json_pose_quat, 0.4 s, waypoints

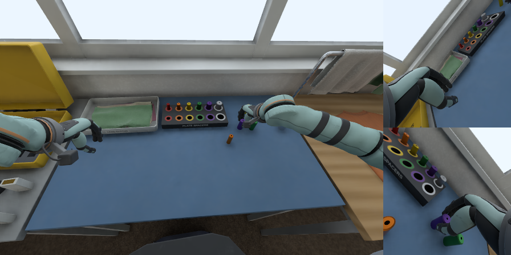R 553 -286 43, 5 0 -100, 100 0 5, 20, tips 13 23 105, 18 56 105, 4 56 105. L 441 206 148, 0 0 -100, -98 17 0, 20, tips 13 -23 105, 18 -55 105, 3 -56 105. Base. Head -8 38. Camera 208 -12 492, 60 -11 -79, -14 -99 4
{"right": {"position": [0.553, -0.286, 0.043], "rotation": [0.017, 0.707, 0.706, 0.018], "gripper": 0.020, "thumb": [0.013, 0.023, 0.105], "index": [0.018, 0.056, 0.105], "middle": [0.004, 0.056, 0.105]}, "left": {"position": [0.441, 0.206, 0.148], "rotation": [0.001, 0.642, -0.766, 0.001], "gripper": 0.020, "thumb": [0.013, -0.023, 0.105], "index": [0.018, -0.055, 0.105], "middle": [0.003, -0.056, 0.105]}, "base": [0.000, 0.000, 0.000], "head": [-0.141, 0.663]}

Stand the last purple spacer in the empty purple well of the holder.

{"right": {"position": [0.553, -0.286, 0.042], "gripper": 0.003, "thumb": [0.013, 0.031, 0.103], "index": [0.018, 0.051, 0.104], "middle": [0.004, 0.053, 0.105]}, "left": {"thumb": [0.013, -0.022, 0.104], "middle": [0.004, -0.056, 0.105]}, "head": [-0.143, 0.664]}
